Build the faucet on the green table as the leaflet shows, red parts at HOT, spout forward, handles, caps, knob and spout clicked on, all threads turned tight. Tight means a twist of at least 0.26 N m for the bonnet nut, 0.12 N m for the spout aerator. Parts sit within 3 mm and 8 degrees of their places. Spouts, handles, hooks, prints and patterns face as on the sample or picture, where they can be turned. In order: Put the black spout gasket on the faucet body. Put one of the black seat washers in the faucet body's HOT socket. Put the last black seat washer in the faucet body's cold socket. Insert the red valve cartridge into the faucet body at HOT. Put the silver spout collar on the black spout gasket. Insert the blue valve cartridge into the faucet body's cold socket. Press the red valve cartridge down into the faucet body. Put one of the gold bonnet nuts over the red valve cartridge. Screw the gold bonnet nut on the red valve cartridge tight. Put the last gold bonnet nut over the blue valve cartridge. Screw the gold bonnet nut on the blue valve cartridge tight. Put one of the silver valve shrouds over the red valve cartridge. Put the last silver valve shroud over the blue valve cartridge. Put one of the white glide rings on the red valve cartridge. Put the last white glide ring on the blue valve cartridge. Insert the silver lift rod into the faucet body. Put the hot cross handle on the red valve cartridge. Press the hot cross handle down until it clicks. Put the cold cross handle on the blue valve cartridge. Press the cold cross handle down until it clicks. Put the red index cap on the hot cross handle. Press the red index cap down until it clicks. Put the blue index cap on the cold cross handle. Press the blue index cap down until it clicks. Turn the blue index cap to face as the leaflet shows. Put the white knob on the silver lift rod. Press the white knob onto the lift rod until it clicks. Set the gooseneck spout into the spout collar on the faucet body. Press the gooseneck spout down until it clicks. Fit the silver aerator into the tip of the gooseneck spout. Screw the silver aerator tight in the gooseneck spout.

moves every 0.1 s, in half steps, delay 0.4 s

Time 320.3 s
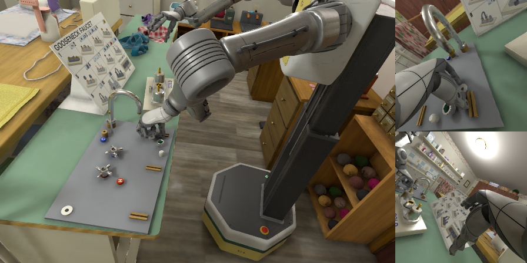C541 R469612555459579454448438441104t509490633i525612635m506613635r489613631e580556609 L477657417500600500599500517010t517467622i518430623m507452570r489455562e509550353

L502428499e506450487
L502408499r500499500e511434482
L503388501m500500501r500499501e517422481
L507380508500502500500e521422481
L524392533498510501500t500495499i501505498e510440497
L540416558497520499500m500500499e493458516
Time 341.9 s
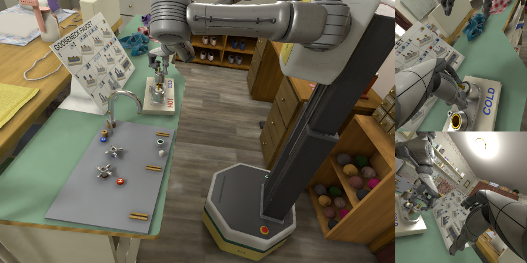C541 R469612555459579454448438441104t509490633i525612635m506613635r489613631e580556609 L473637506500600500579500439009t517467622i518430623m507453573r489455565e491547410

Lm500500505r500501505
hold
Lm500500502r500500502
hold
Lr500500501
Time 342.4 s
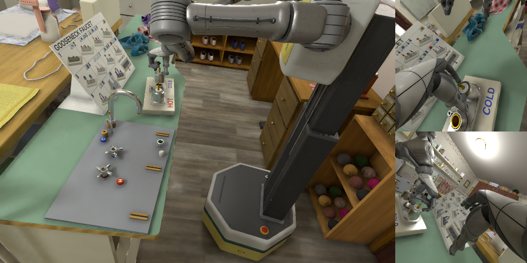C541 R469612555459579454448438441104t509490633i525612635m506613635r489613631e580556609 L473637506500600500579500439019t516474622i517424623m507453577r489456568e491547410

L502492496
L501472495e499474498
L497452483e497458490
L487442457500498500500e499450462
L476442426500494500500e503448433
L464440403500492500500e509444416
L461444389500492500500e518446407
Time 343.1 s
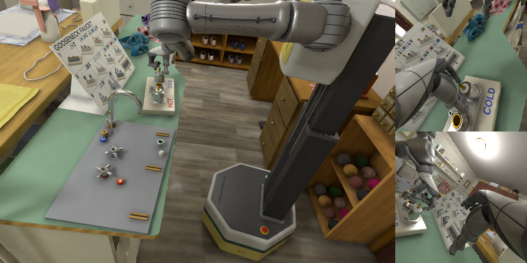C541 R469612555459579454448438441104t509490633i525612635m506613635r489613631e580556609 L473633506500600500579500439020t516475622i517424623m507453580r489457571e491542408

L459444385500492500500e525446407
L461450384499492498500
L459454381499490498500
L457462377499490498500e540466414
L456474375500490500500e543468422
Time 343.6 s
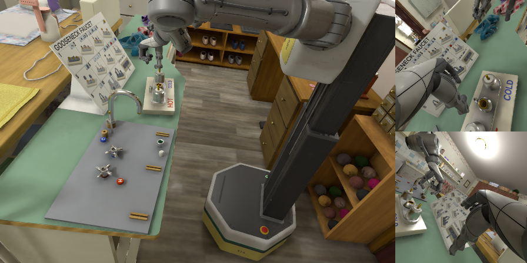C541 R469612555459579454448438441104t509490633i525612635m506613635r489613631e580555609 L466619486499600500582501443020t516475622i517424623m507453580r489457571e493530390

L456482375500490500500
L455492374498492501500
L455500374498490501500
L458508379500490500500e536494454
L463518392500490500500
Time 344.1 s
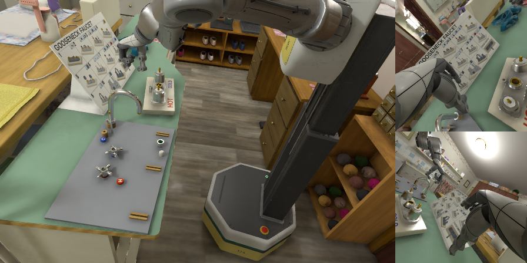C541 R469612555459579454448438441104t509490633i525612635m506613635r489613631e580556609 L454609454500600501587501450020t516475622i517424623m507453580r489457571e504520364

L475540424
L487556457
L495552484
L501536497
L503518501
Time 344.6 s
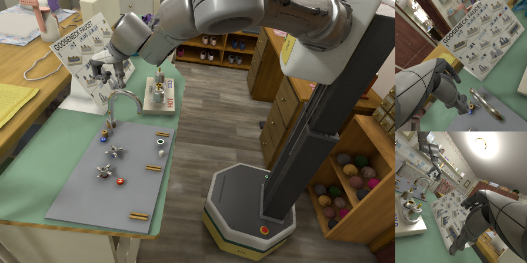C541 R469612555459579454448438441104t509490633i525612635m506613635r489613631e580556609 L442610422500600501591501458020t516475622i517424623m507453580r489457571e515518349

hold
hold
hold
hold
hold
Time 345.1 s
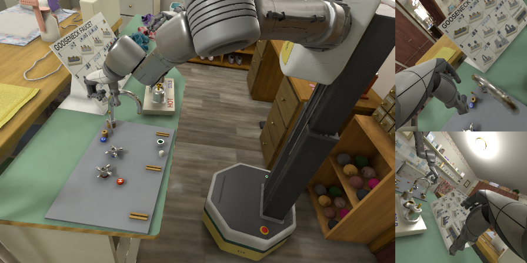C541 R469612555459579454448438441104t509490633i525612635m506613635r489613631e580556609 L440622416500600500591500458020t516475622i517424623m507453580r489457571e514526347

L501498502
hold
hold
L503498501
Lt501496500i501504500
Lt501495500i501505500
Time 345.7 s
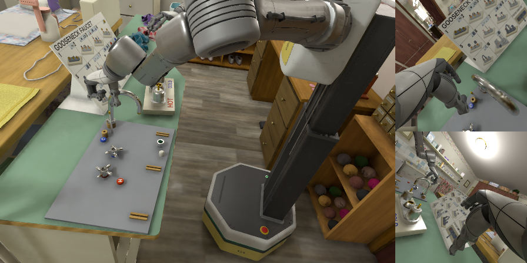C541 R469612555459579454448438441104t509490633i525612635m506613635r489613631e580556609 L439621416500600500591501458020t516475622i517424623m507453580r489457571e514526347

Li501505500
Lt501496500i500505500
Lt500499500i500501500
Lt500496500i500504499m500500498r500500498
Lt500499500i500501500m499500500r499500500
Lt500499500i500501500r500500501
Li500499500m500500501r500500501
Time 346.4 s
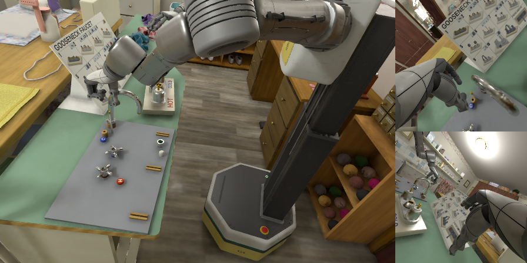C541 R469612555459579454448438441104t509490633i525612635m506613635r489613631e580556609 L439621416500600500591501458012t516470622i518430623m507453580r489457571e514526347

Lt500499500
L504510502
L505530504499498498500
L505544504
L504552502
L503544501
L503532501
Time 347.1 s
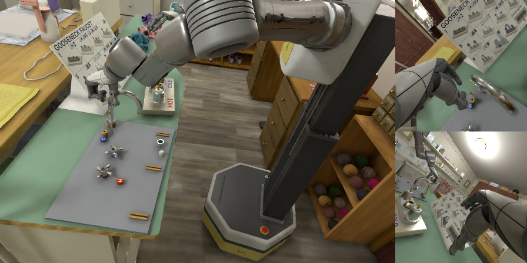C541 R469612555459579454448438441104t509490633i525612635m506613635r489613631e580556609 L440623417500600500591500459008t517467622i518431623m507453580r489457571e514527348

L503516501
hold
hold
hold
Lt500497500i500503500
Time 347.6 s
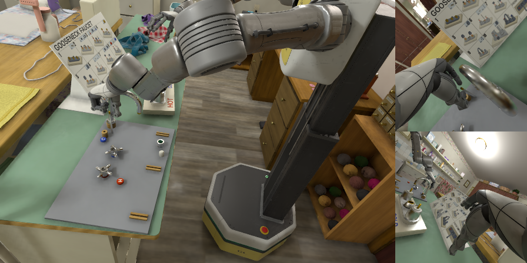C541 R469612555459579454448438441104t509490633i525612635m506613635r489613631e580556609 L440635418501600500591499459008t517467622i518431623m507453580r489457571e511536349

Lt500496501i500504501
Lt500496500
Lt501495500i501505500
Lt501495500i501506500
Lt501495500i501506500
Lt501495500i500505500
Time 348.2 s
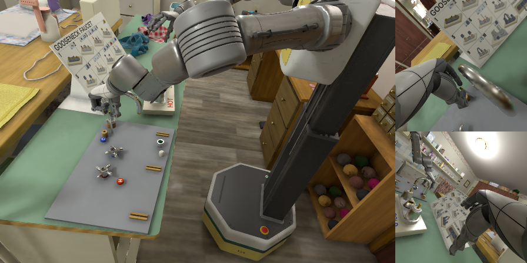C541 R469612555459579454448438441104t509490633i525612635m506613635r489613631e580556609 L440635418500600500591500459003t517463622i518434624m507453580r489457571e511537349

Lt500498499i500502498
Lt501495498i501505497m500500499r500500498
Lt501492496i502509495m500500496r500500497
Lt501491496i502510495r500500497
Lt501491496m500500497r500500497
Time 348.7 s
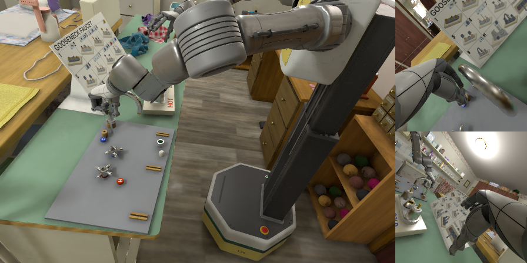C541 R469612555459579454448438441104t509490633i525612635m506613635r489613631e580556609 L440635418500600500591500459000t518458623i519439625m507453580r489457571e511536349

Lt500491497m500500497r500500497
Lt501491497m500500497r500500497
Lt501491497m500500497r500499497
Lt501491497m500500497r500499497
hold
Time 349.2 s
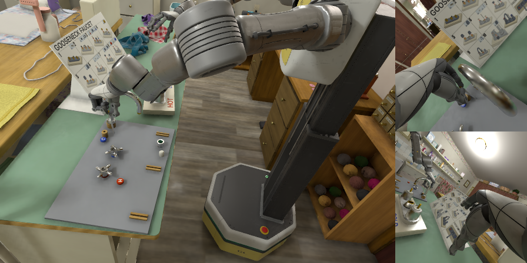C541 R469612555459579454448438441104t509490633i525612635m506613635r489613631e580556609 L440635418500600500591500459000t518457622i520440623m507453575r489456567e511537349

L502482499t501491497m500500497r500499497e495482507
L502458499
L503428501
L504406500t501491496m500499499r500499499
L503384501
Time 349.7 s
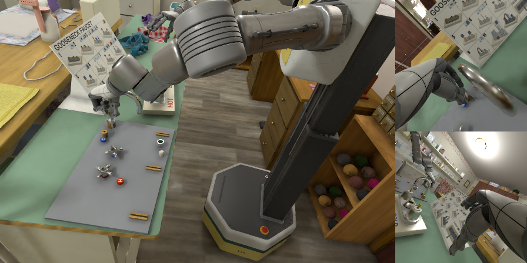C541 R469612555459579454448438441104t509490633i525612635m506613635r489613631e580556609 L440635418501600500591499459000t518457622i520440624m507453571r489455563e511537349

L503372501e520406507
L502364503
L503364505
L517400537500504500500
L532448579499506503500
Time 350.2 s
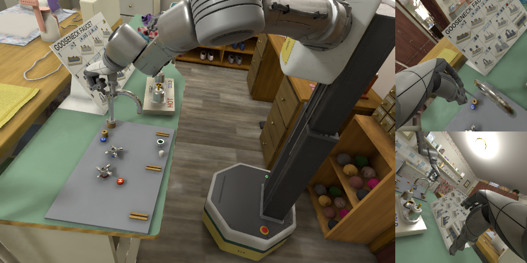C541 R469612555459579454448438441104t509490633i525612635m506613635r489613631e580556609 L440608418500600500591500459000t518457622i520440624m507452568r489454560e516516347

L542494608499508503500e461498548
L545526617501508502500e448514558
L546542619502508503500e441530562
L548548618503510505500e440542567
L548550615505510504500e441548574
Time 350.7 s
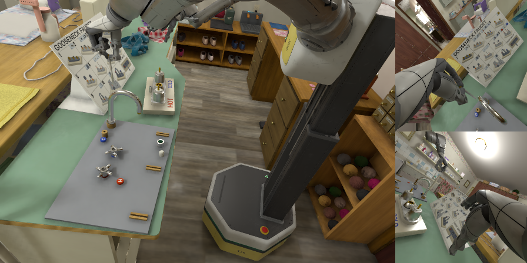C541 R469612555459579454448438441104t509490633i525612635m506613635r489613631e580556609 L444587429498600500590502457000t518457622i520440624m507452568r489454560e519505349

L547552614504508502500e442556580
L544554611504508502500e447558584
L543556609505508504500e453560587
L538550594503508505500e464554581
L532546576502506503500
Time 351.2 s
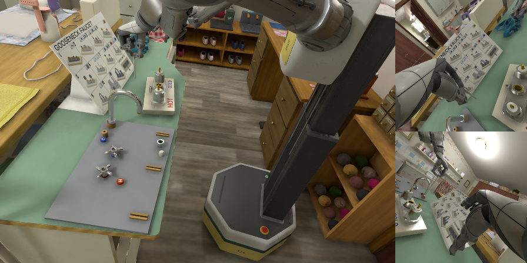C541 R469612555459579454448438441104t509490633i525612635m506613635r489613631e580556609 L456599461496600502586505450000t518457622i520440624m507452568r489454560e505512366

L522542545
L510536517
L504524500
hold
hold
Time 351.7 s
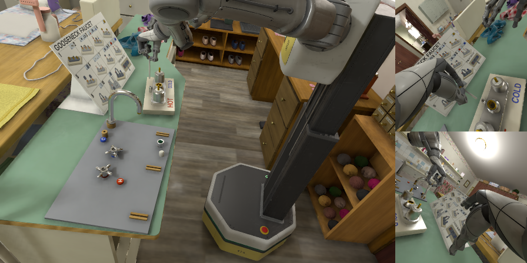C541 R469612555459579454448438441104t509490633i525612635m506613635r489613631e580556609 L466614487493600504583508444000t518457622i520440624m507452568r489454560e494526387

hold
hold
L501498497
hold
L499498494
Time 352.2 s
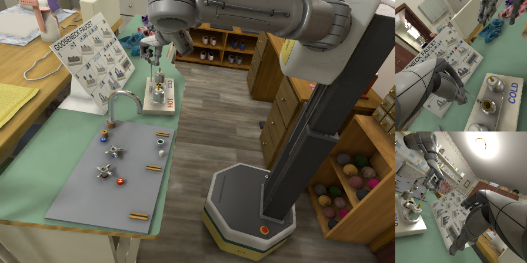C541 R469612555459579454448438441104t509490633i525612635m506613635r489613631e580556609 L466618488493600504583508444000t518457622i520440624m507452568r489454560e493532390

hold
L502498496
hold
hold
L501500497
L502504496
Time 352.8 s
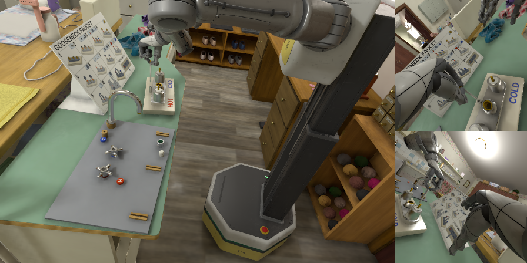C541 R469612555459579454448438441104t509490633i525612635m506613635r489613631e580556609 L466618487493600504583508444000t518457622i520440624m507452568r489454560e493532389

L503508494
L503508494
L501510495
L501510497
L502510499
L503508498
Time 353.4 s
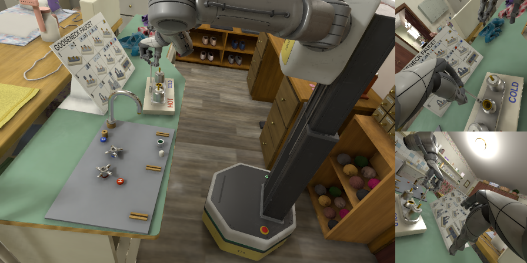C541 R469612555459579454448438441104t509490633i525612635m506613635r489613631e580556609 L466620487493600504583508444000t518457622i520440624m507452568r489454560e493533389

L502506496
L501504497
L502504499
L502504499
L502504496e499500505
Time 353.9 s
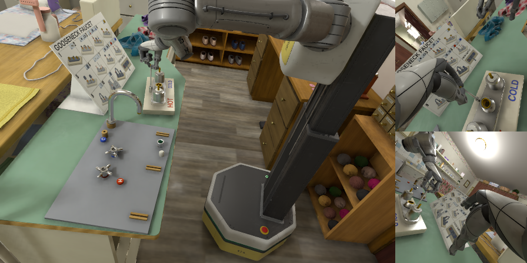C541 R469612555459579454448438441104t509490633i525612635m506613635r489613631e580556609 L466622487493600504583508444000t518457622i520440624m507452568r489454560e493536389

L502506496
L501508497
L501510497
L502510499
L503510498
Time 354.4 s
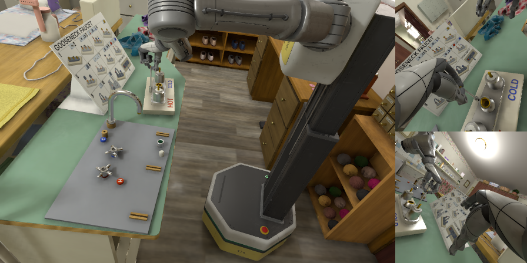C541 R469612555459579454448438441104t509490633i525612635m506613635r489613631e580556609 L466624487493600504583508444000t518457622i520440624m507452568r489454560e493536389

L503508498
L503508498
L501510497
L501510497
L501508497
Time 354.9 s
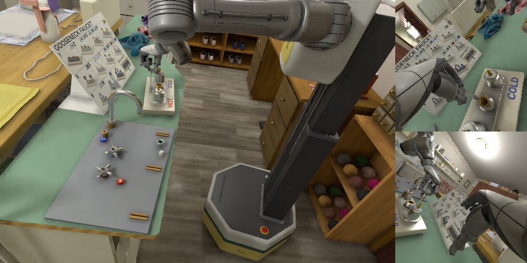C541 R469612555459579454448438441104t509490633i525612635m506613635r489613631e580556609 L466627487493600504583508444000t518457622i520440624m507452568r489454560e493539390

hold
hold
hold
Lt501495498i501506497
Lt500499500i500501500
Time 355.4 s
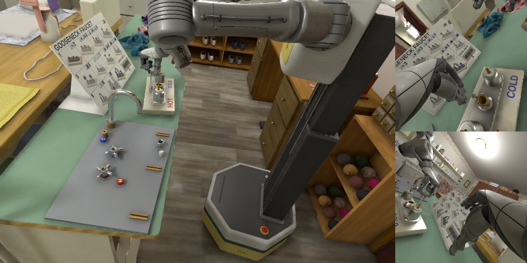C541 R469612555459579454448438441104t509490633i525612635m506613635r489613631e580555609 L466630487493600504583508444000t518457622i520440624m507452568r489454560e492541390

Lt500501500i500499500
hold
Lt500501499i500499499
hold
Lt499504500i499496500
Lt499505500i499496500m500501505r500502504
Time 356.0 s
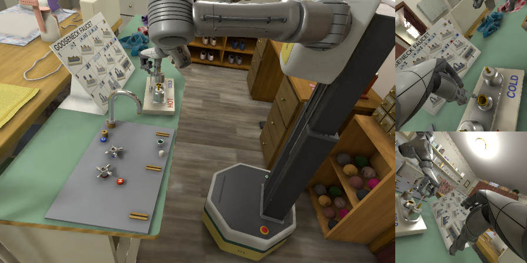C541 R469612555459579454448438441104t509490633i525612635m506613635r489613631e580556609 L466630487493600504583508444000t518459622i520439624m507452568r489454560e492542390

Lm500500506r500501506
Lt500502501m500500507r500501507
Lm500500506r500501506
Lm500500505r500501505
hold
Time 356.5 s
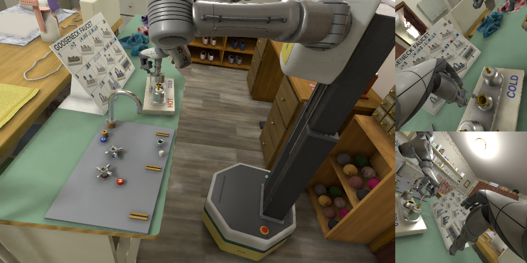C541 R469612555459579454448438441104t509490633i525612635m506613635r489613631e580556609 L466630487493600504583508444002t518462622i519435624m507453570r489454561e492542390

Lm500500502
L502490496
L501466495
L500450484e503456485
L497452463e509456467
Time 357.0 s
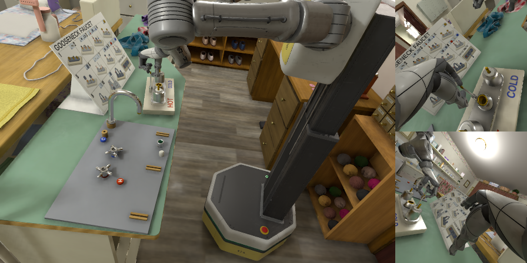C541 R469612555459579454448438441104t509490633i525612635m506613635r489613631e580556609 L466630487493600504583508444005t517464622i519434623m507453579r489456571e492542390

L494466453e512470456
L498484469e507484475
L500496488
hold
hold
